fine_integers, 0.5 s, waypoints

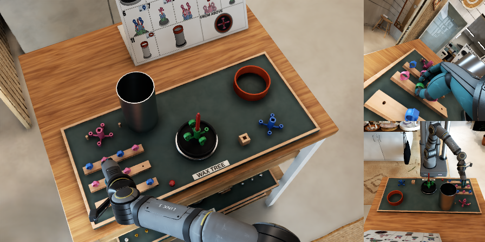R 483 253 44, 21 8 -97, 98 -7 21, 17, tips 13 24 104, 20 54 105, 6 54 105. Base. Camera 103 209 968, 43 -19 -88, -41 -91 -1
48337,25333,4359,22163,20753,3168,1715,1290,2443,10424,1962,5420,10527,551,5416,10542,0,0,0

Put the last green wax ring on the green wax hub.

48406,25310,3929,22164,20749,3161,297,1299,3256,10327,1968,4671,10487,551,4613,10449,0,5,-1
